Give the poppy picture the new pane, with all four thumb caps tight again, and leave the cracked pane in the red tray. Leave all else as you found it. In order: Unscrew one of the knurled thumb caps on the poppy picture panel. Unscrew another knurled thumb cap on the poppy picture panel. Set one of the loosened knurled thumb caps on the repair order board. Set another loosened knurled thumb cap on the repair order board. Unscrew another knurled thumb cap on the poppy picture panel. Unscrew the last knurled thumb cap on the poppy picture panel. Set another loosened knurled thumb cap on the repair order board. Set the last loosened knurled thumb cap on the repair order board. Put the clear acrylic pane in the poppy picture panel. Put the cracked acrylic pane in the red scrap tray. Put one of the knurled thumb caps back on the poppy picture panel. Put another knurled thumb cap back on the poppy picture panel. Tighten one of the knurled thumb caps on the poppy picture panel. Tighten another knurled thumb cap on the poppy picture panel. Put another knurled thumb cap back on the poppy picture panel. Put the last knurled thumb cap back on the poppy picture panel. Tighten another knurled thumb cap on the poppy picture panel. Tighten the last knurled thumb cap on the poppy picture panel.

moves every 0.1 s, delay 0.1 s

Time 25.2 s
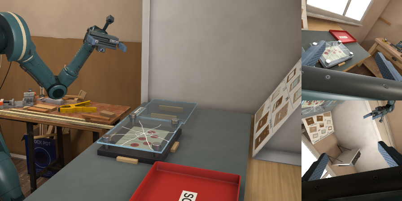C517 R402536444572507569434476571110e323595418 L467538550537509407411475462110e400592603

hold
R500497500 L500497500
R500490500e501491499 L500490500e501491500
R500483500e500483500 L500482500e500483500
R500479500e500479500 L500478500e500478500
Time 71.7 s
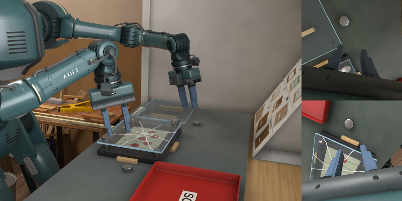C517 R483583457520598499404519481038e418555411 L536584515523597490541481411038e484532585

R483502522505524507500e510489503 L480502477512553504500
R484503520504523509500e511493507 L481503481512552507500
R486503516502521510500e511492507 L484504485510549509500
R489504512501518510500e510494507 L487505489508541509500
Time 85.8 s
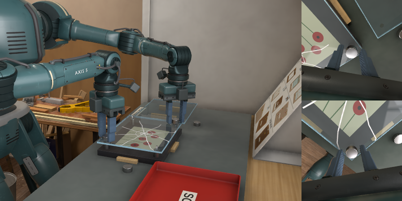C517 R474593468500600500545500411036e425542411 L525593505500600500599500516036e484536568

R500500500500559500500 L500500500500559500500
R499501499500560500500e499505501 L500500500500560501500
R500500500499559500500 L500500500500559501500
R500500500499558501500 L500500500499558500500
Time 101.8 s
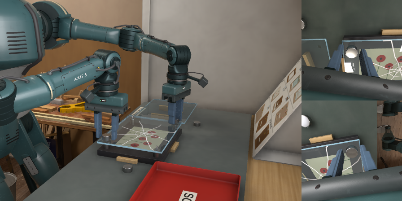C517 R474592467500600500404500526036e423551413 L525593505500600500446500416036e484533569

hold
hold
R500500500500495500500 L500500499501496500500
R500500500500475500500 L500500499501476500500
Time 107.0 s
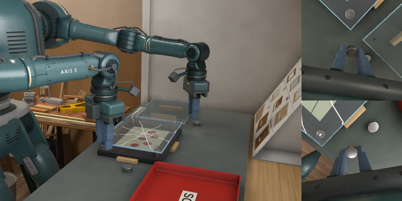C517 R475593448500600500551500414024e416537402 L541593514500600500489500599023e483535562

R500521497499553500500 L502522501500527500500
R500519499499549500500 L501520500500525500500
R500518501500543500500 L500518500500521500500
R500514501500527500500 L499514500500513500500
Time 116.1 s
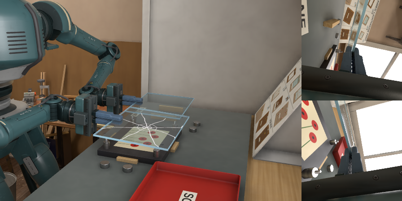C517 R486577460595504470504400499003e398571410 L495587533596500471500400500003e459560618

R516498450500501502500 L486500449e514530453
R519501452501501503500 L485500448e511528450
R522504455501500504500 L486500448e506525449
R524505456501500504500 L487501451e502522450
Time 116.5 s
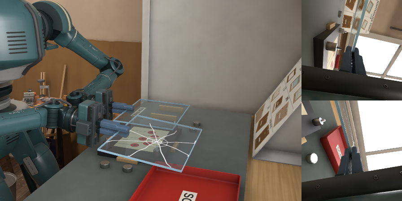C517 R493578438595510470509400497003e392560399 L488587511596500470500400500003e462572596

R524506456501501504500 L488502457e500517456
R524506457501501504500 L490503464
R523506459501500503500 L492505473
R520506462501500503500 L494507481
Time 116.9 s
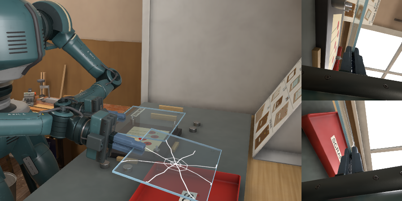C517 R503581419594517470516401495003e390554396 L483589495596500470500400500003e460579580

R515504471 L497505488
R510502482500500501500 L498503493
R505501492 L499501497
hold
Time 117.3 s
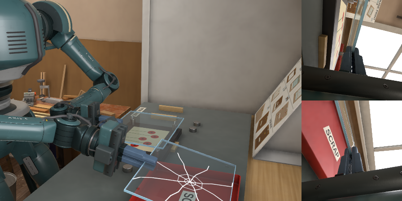C517 R508582410593520471519402494003e390552395 L482590491595500470500400500003e459580577

hold
hold
R499499501500500500500
R500502500500500501500
R501505498500500503500 L499500500
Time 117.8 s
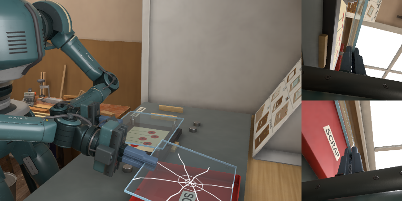C517 R508582410593521471520402493003e391552395 L482590491595500470500400500003e459580577

R502509497501500504500 L498500501499500498500
R502511496501500504500 L497501501
R502512497501500503500 L498501501
R502510499 L498500501
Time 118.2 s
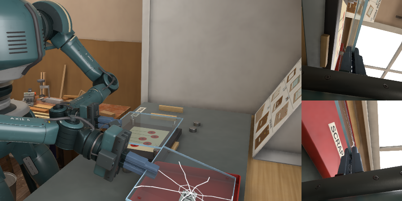C517 R509587408592528471526404492003e392552395 L481591491595499470499400501003e459581577

R503507499500500500500 L499499501500499499500
R503503499
R503500499
hold
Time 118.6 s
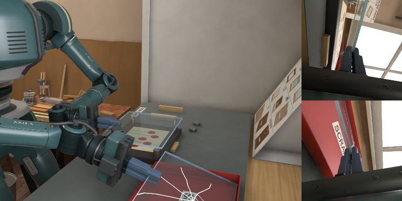C517 R510590408591529471527404491003e393553396 L481591492596499471499400501003e458581576

hold
hold
R500499501500500500535
L500500499
hold
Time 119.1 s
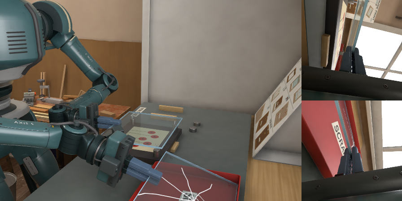C517 R510589408591529471528404491012e393553396 L481591492596499471499400501003e458581576

hold
R499500500
hold
R499500500501500504500
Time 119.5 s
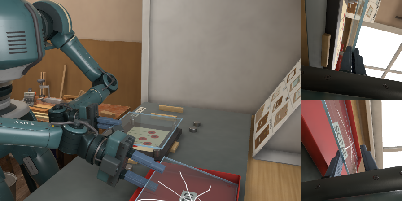C517 R510590408591529471528404491038e393553396 L481591491596499471499400501003e458581576

R499502500503500510500 L500501500
R499504500504500516500 L500502501
R499506500505500521500 L500503500
R499507499506500524500 L500504500
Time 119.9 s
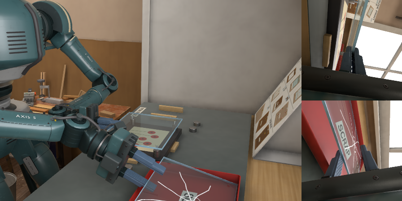C517 R510591408585546473544411486038e397546395 L481592491596499471499400501003e458581576

R499508500507500525500e522473502 L499504500
R498508501507500524500 L500503500
R498507501507500523500 L500503500
R498507502506500522500
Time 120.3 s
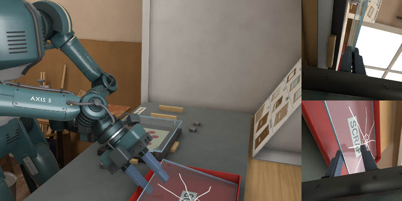C517 R510594408563575480572434478038e407537396 L481594491596499471499400501003e457582576

R498506502505500520500
R497504502505500517500 L500500500
R496502502504500513500
R496500502503500510500
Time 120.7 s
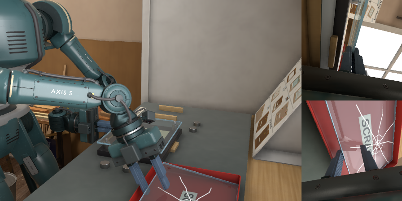C517 R509597408542590486586456473038e414535400 L481594491596499471499400501003e457582576

R497497501502500507500
R497494501
R496492501500500500500
R495489501500500498500
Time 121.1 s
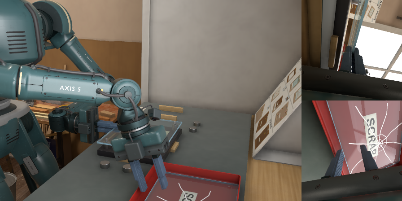C517 R507595409532594490590467472038e416533401 L481594491596499471499400501003e457582576

R495487501499500498500
R496490501
R499495500500500499500
hold
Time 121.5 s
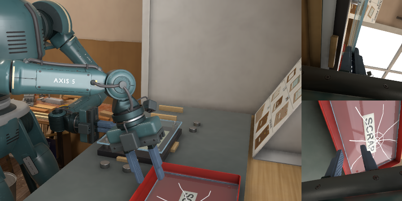C517 R505591409534593489589464472038e414532399 L481594491596499471499400501003e457582576

hold
hold
hold
R499498500 L500500500500500500513
R498495501500500499500
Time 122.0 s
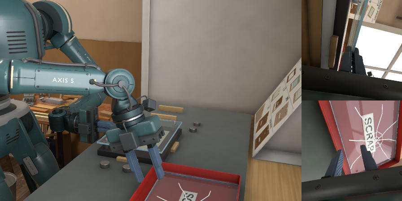C517 R505591409534593489589464472038e413532399 L481594491596499471499400501004e457582576

R496491502500501498500 L497500501
R494488503500502498500 L493500503
R492488506501505498500 L488500504500500501500
R490489510503510497500e492493494 L485498506501500504500e490508508
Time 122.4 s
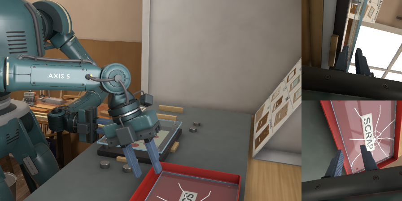C517 R503586410537592488587462470038e410530397 L479594492596499471499400501016e456583577

R487492515506515498500 L488494511504500512500e492505515
R484495519509519499500 L495489517506500521500e500497518
R484498522510522500500 L506485522508500528500e509490520
R484500522511523500500 L515483525509500533500e514485520
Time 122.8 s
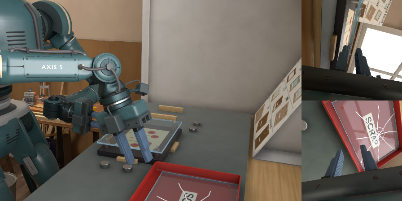C517 R497583418537592489576463446038e408529396 L476591498593523472522403493016e456582584

R485500523511523500500 L524483526509500533500e517480518
R485500522510522500500 L529485526509500531500
R484500522510523500500 L533486527508499532500
R484501522511524501500 L535486527507497533500e521474506
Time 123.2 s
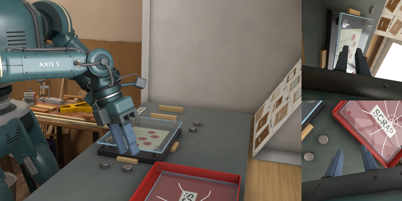C517 R491583428535593491552473419038e407530395 L488584509571567479564426480016e464573591

R484503521510525503500 L537489522503490530500e525468501
R485505520508524505500 L539495515499480526500e526465496
R485508518507523508500 L543501510497471523500e525464490
R485510515506523510500 L544505504496465520500e522465486
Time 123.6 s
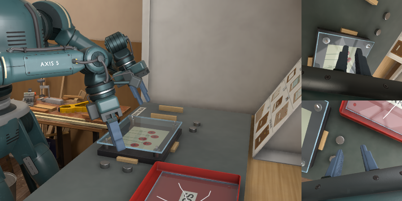C517 R485585437528596493520487403038e409532397 L505580517539592493592461494016e475558589

R485511514506523511500 L544507502495462519500e520466482
R486511514505522511500 L544508501495462517500e515475475
R488510513505520511500 L542509500495462515500
R490508511504517509500 L539512497496462512500
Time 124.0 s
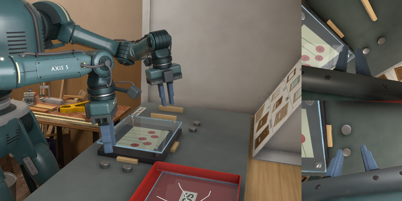C517 R479590444510599496487497401038e414535400 L524583517512599501587489548016e481547578

R491507508503513507500 L535516496497461508500
R494504506502509505500 L530520494498461503500
R497502503501505503500 L523520495500467500500
R499501501501502501500 L516516496501477499500
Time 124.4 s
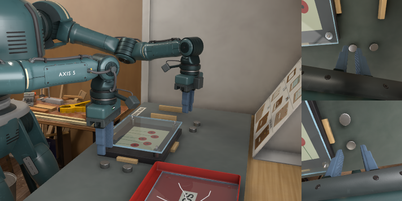C517 R475592447500600499470499405038e416537402 L538590515499600499547501588016e481543562

L509509497501486499500
R500500500 L503504499
hold
hold
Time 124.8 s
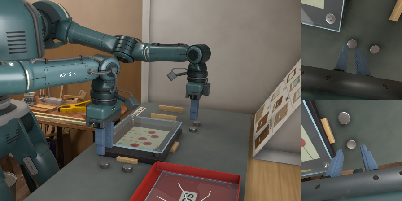C517 R475592447500600500469500405038e416537402 L542593514500600500531500595016e481542558

hold
R500505500 L500505500500500500524
R499510500 L500511500
R499515500 L500516499
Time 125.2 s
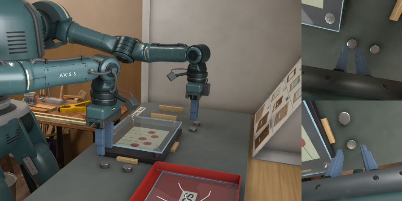C517 R475594447500600500469500405038e416538402 L542594514500600500531500595016e481543558

R500518500 L500518499
R500517500 L500516500
R500514500 L500514501
R500510501 L500511500
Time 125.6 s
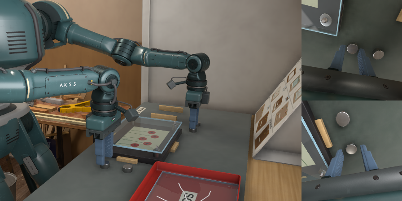C517 R475600447500600500469500405038e415540402 L542601514500600500531500595033e480545557

R500508501 L500508500
hold
L500501500
hold
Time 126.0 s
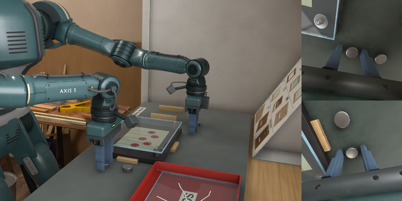C517 R475604447500600500469500405038e415542403 L542604514500600500531500595040e479546556

hold
R500500499500500500462 L500500500500500500460
hold
R500500500
hold
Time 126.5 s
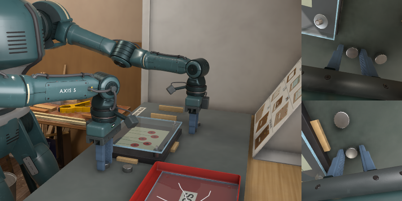C517 R475604447500600500469500405029e415542403 L542604514500600500531500595031e479546556

hold
hold
R500498500500495500500 L500497500500497500500
R500493500500486500500 L500493500500493500500
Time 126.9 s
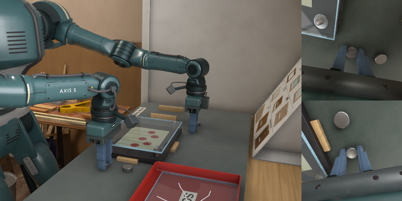C517 R475604447500600500470500405024e415542403 L542604514500600500530500595024e479546556

R500487500500473500500e502489498 L501487500500486500500
R500481500500458500500e502484497 L500480500500479500500
R500476500501448500500 L499476500500474500500
R500475501501444500500 L499475499500472500500
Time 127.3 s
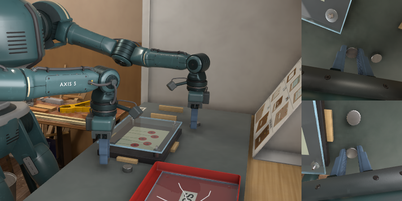C517 R475597447500600500518500402024e416536402 L542598514500600500506500600023e480544558

R500477504501444500500 L497477498500472500500
R500481506500443500500 L495481497500472500500e502496506
R500488509500443499500 L493487496500472500500
R499495512501444500500e505494503 L491494495500471500500
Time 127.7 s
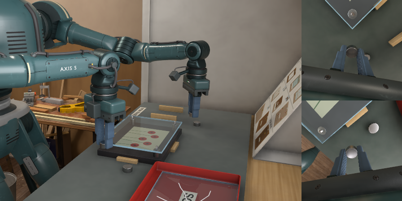C517 R475588449500600500586500449024e417533402 L540588513500600500464500593023e481543559

R498498514501444500500e507494505 L489499494500471500500
R498500516501443499500e508495506 L487500492500472500500
R498500517501444499500 L486500492501472500500
R499500517501444500500 L485500491500472500500
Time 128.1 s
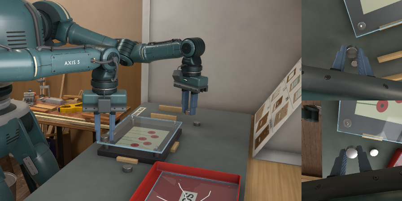C517 R475587456500600500595500531024e421531404 L535588510500600500429500570023e480547560

R498500517500443500500 L486500491500472500500
R498500517500444499500 L487501493500472500500
R498501515501444499500 L488501493500472500500
R499503512501444500500e507498507 L490502494500472500500
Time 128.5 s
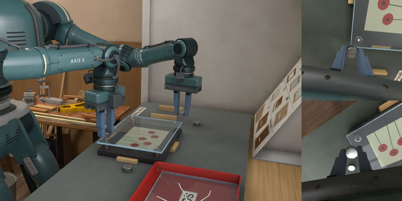C517 R474587462500600500549500587024e424531407 L529588507500600500408500539023e479551560

R499504509501447500500e506497506 L492504495500473500500
R499504507501451500500e504498504 L494505496500475500500
R499505505500464500500 L496505498501482500500
R500504502500481499500 L498504499500491500500
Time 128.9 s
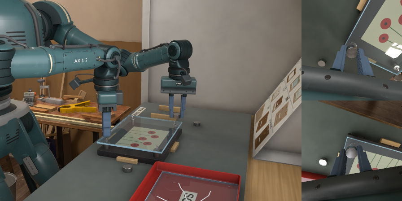C517 R474589467500600500466500594024e426530409 L526589505500600500400500496023e476555558

R500503501500492500500 L499503500500496500500
R500501500 L500501500
R500500500500500500500
hold
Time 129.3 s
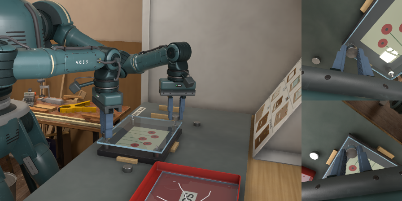C517 R474590467500600500455500589024e427531409 L525590505500600500401500490023e476556558

hold
R500501500 L500501501
R501502500 L500503501
R501503499 L500504501
R500503500 L500504501
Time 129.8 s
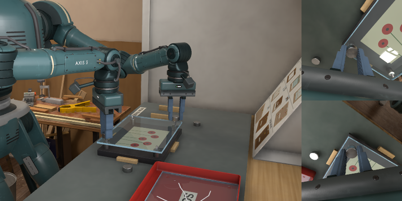C517 R474591467500600500455500589024e426531410 L525591505500600500400500490023e476557558

R499504500 L500503500
R500504500 L500503500
L500503500
R500502500
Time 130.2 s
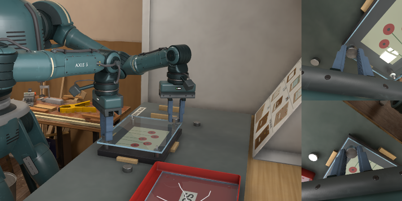C517 R474592467500600500455500589024e426532410 L525593505500600500400500490024e475557559

hold
hold
R500502500500524500500 L500501499500525500500
R500502500500549500500 L500501499500549500500
R500502500500558500500e500503500 L500501499500558501500e506490508
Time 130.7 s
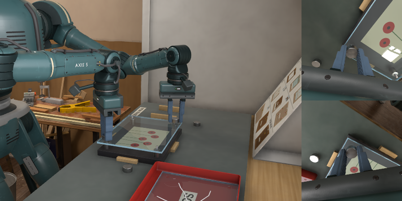C517 R474592467500600500478500598024e426533409 L525593505500600500401500516023e476556560

R500502500500559501500 L500501499500559501500
R501502500499559501500 L500501499499559501500
R501502500499560501500 L500501499499559501500
R501502500499560500500 L500501499500558501500
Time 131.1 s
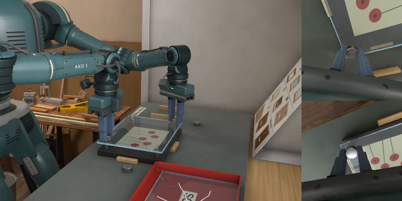C517 R474592467500600500561500580024e426534410 L525593505500600500449500586023e478553563

R501502500499560500500e500504501 L500501499500559501500
R501502500499559500500 L500501499500559501500
R501502500500560501500 L500501499500559501500
R501502500500560501500 L500501499500558501500
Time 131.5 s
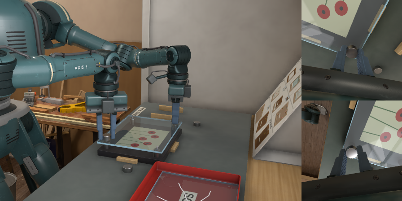C517 R474592467501600500599500514024e426536410 L525593505500600500524500597023e479550564

R501502500499560501500e500504501 L500501499500559501500e504490504
R501502500499560500500 L500501499500560501500
R502502500500560500500 L500501499500560501500
R501502499500561500500 L500501499499559501500
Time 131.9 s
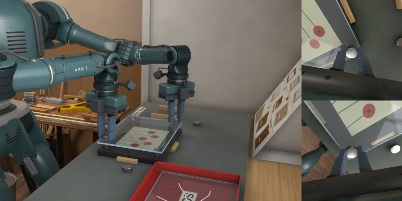C517 R474592467500600500574500432024e426538410 L525593505500600500590499543023e481547566

R501502499499560500500e499506501 L500501499499559501500
R501502499499560501500 L500501499500560501500
R501502499499559500500 L500501499500558501500
R501502499499560500500e499506501 L500501500500559501500
